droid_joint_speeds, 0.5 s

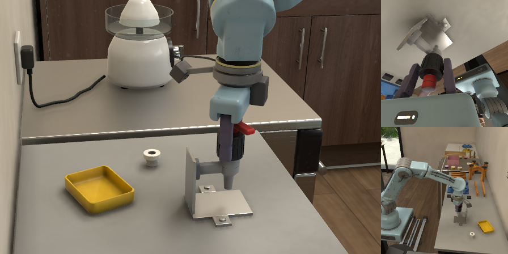R joints 30 31 40 93 -42 75 -158, 575 -25 104, 0 0 -100, -46 -89 0, 50. Torso joints 416. Camera 820 789 495, -20 -89 -41, -98 20 3

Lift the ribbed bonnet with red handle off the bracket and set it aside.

[-0.27, -0.14, -0.37, 0.09, 0.29, -0.11, 1.69, 0.31, 0.000]
